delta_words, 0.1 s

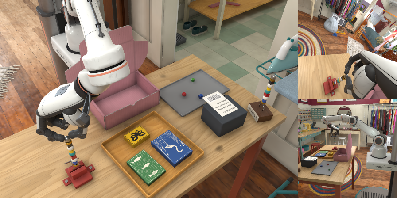R -226 598 479, -1 100 0, -97 -1 23, 0, tips 16 52 155, 33 78 158, 9 63 108, -14 58 96, -31 56 86. Base. Camera 782, 0 68 73, 100 0 0

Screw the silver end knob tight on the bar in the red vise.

R down 1 tipaway 0t510508495i496491494m500500499r500500500l500500500 B500500500
